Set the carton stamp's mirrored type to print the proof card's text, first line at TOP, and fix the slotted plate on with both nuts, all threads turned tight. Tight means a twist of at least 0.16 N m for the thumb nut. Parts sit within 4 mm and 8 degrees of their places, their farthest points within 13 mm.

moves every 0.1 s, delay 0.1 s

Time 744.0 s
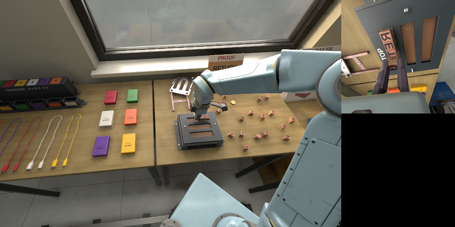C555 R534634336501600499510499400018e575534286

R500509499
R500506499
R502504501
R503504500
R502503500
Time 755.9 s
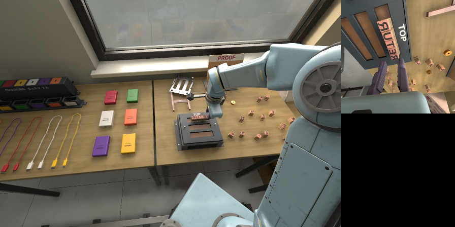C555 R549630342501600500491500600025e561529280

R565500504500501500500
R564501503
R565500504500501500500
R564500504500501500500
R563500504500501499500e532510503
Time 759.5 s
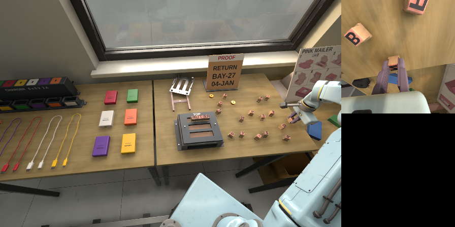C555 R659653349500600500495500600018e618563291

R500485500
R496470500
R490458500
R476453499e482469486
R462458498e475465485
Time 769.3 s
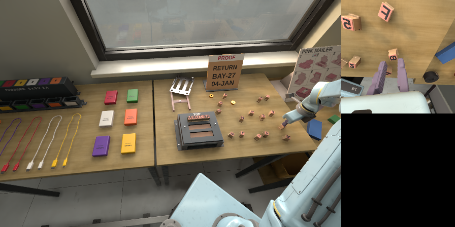C555 R646646338500600500592500538025e601547289

R499515500
R500513500
R500510500500500500491
R499506500
R498502499
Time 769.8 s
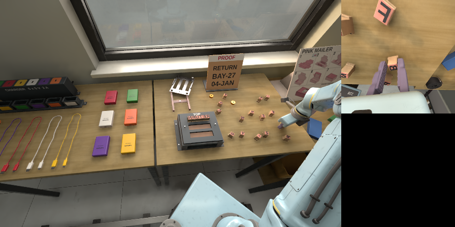C555 R645653338500600500592499539019e603551292

hold
R500500500500500500494
hold
hold
R500494500
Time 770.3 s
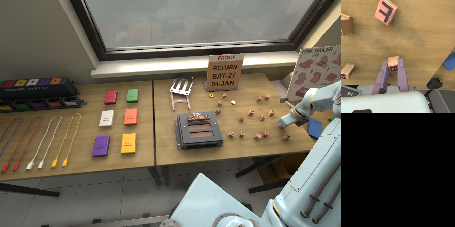C555 R645653338500600500592499539018e603550292

R499485500e499493493
R497472500500499500500
R492462499500497501500
R480456499500493501500
R467456499500488500500
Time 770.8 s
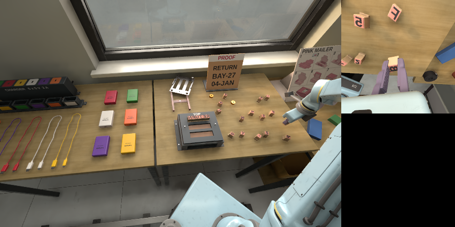C555 R642640337500600500591500542018e600545287

R453467498500483500500
R445482497499480500500
R440492497499478500500
R438498497500477500500
R438500497500478501500
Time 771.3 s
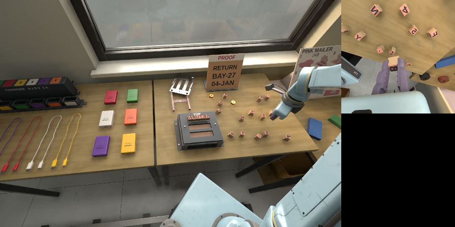C555 R611627336500600500567499574018e582529276

R438500497500478501500
R438500497500477501500
R438500497500477500500
R438500497500478500500
R438500497500478501500
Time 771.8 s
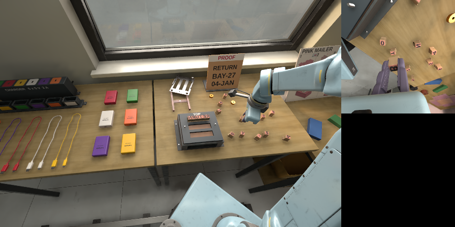C555 R577627334500600501530499595018e570525271

R439500497500478501500
R443500498500479500500e487498500
R452500498500482500500
R463501498500486501500
R476505499500491501500
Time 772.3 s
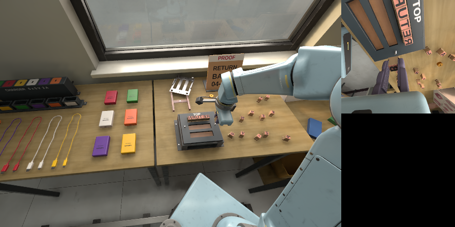C555 R551628332499600501496499600018e563524271

R488508499500496500500
hold
R500501500
hold
hold
hold
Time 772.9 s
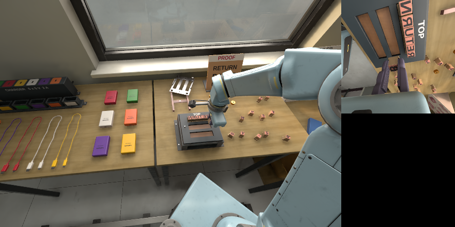C555 R547630332499600501491499600018e561525273

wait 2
R499504500
R499507500501499500500
R499510500
R500511500
R500512500
R500511500
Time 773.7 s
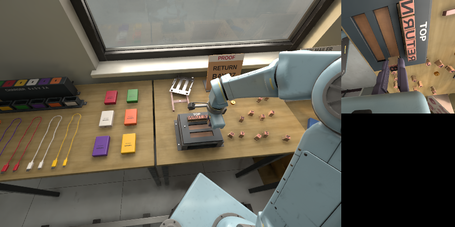C555 R546634332499600501490498599018e561526275

R500509500
R500507500
R501504500
R503503500
R502503500
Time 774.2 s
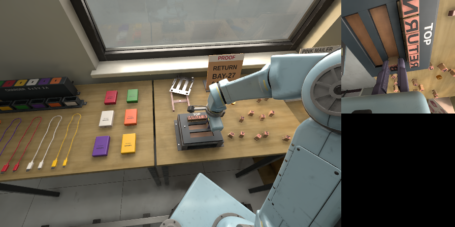C555 R546638332499600501490499599018e561527278

R500502500
hold
hold
hold
R500501500500500500510
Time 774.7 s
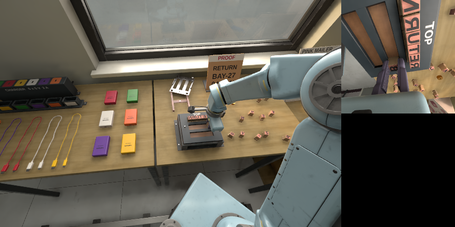C555 R547639332499600501490499599018e561528278

R500501500500500500507
hold
hold
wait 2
R500499501
R500497501
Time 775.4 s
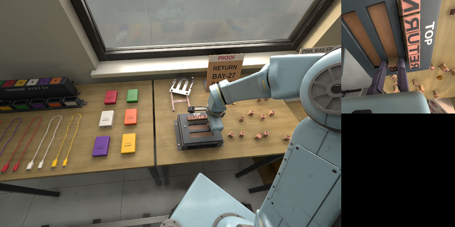C555 R547639332499600501490499599025e561528279

R500493501
R500488501
R502483504500498500500
R505481510500495500500
R511488520500490500500
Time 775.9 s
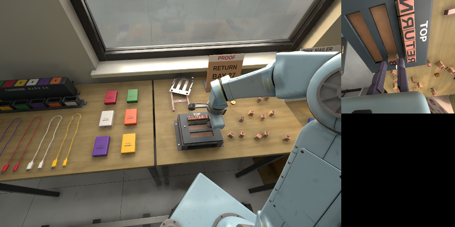C555 R547633333499600501488499599025e562526275

R517495530500485499500
R523500540499481499500
R527501547500477499500
R528501549500475499500
R528501549500475499500
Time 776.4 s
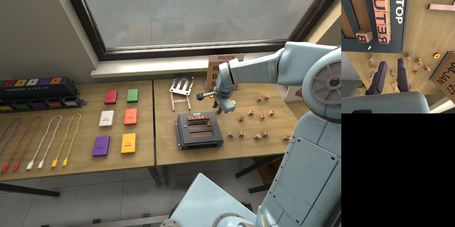C555 R557630351500600500460499592025e568533285

R526507546500477500500
R521515538500481500500
R514524526500487499500
R508529515500493499500
R503524506501497500500
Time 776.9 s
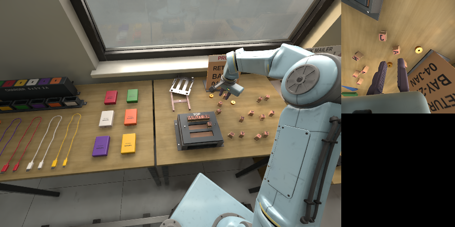C555 R569636373500600499428500570025e577548301

R501517501501499500500
R500508500
hold
R500500500
hold
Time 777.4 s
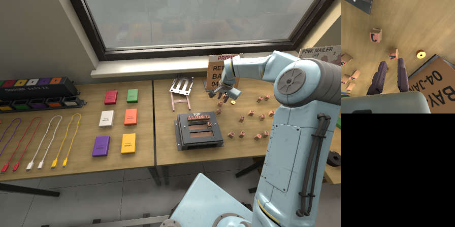C555 R570644375500600500426500568025e578552305

hold
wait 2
R500506499500501500500
R500512499500502500500e504506503
R500516500
R501516500
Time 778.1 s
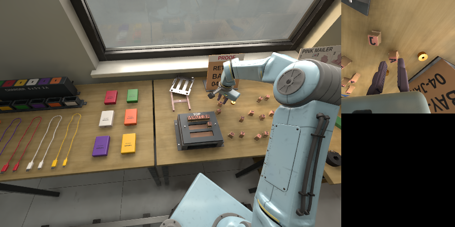C555 R570647374500600500428500569025e578553305

R500513500
R500509500500500500491
R501505499
R501503498
hold
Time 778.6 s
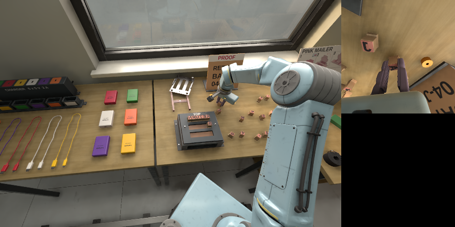C555 R570652374500600500428500569018e579556307

R501501500500500500494
hold
R500501500
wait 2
R500494500
R500485499500501500500
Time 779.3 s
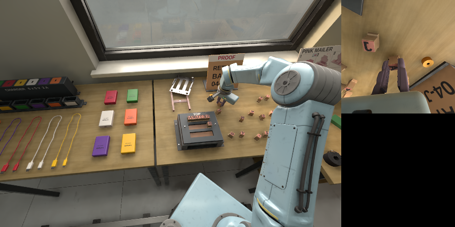C555 R571652374500600500428500569018e579556307

R498469496500502500500
R494456491500504500500
R485453479500510500500
R476458467500516500500
R470471456499521500500
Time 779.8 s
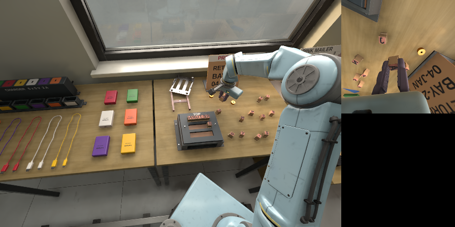C555 R567635369500600501434500575018e576545298

R466485450499524501500
R464495448499526501500
R464499448499525500500
R469500455500522500500e483482472
R476501465500517500500
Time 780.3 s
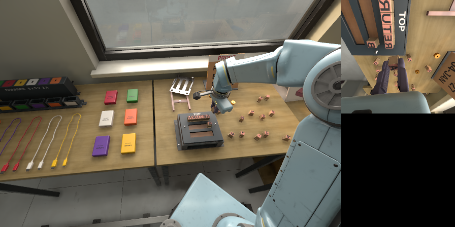C555 R548627340501600500476500597018e562526276

R485505477499511500500
R492508489499505500500
R498505497
R499502499
hold
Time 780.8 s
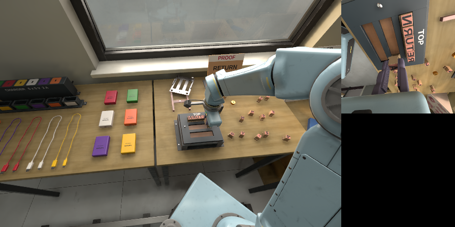C555 R542629332501600499490501599018e559525273

hold
hold
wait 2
R500502500
R500506499501501500500
R500509499
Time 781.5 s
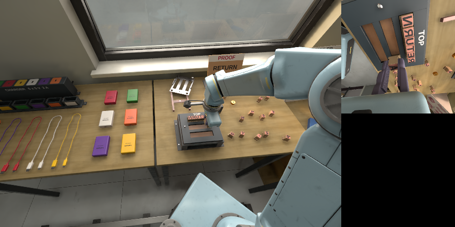C555 R542630332501600499490501599018e559525274

R500511500
R500512500
R500511500
R499508500
R500507500
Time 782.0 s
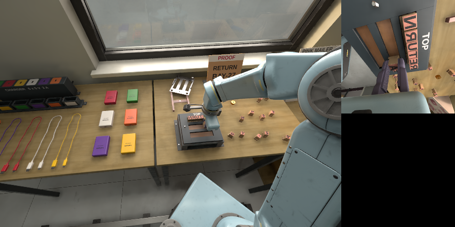C555 R542636331501600500491500600018e559527277

R502505500
R503503500
R502502500
R500502500
hold
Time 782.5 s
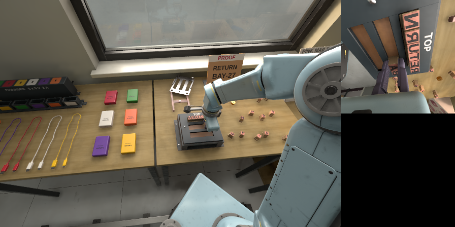C555 R543638331501600500490500600018e559528279

hold
hold
R500501500500500501510
R500501500500500501507
hold
hold
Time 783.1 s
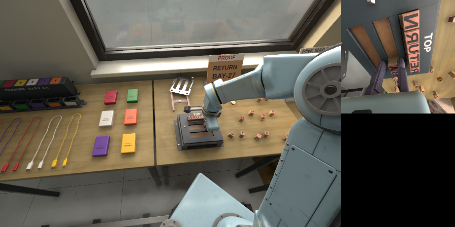C555 R543638331500600500490500600026e559528279

hold
hold
R500499500
R500497501
R500491501
R501485501
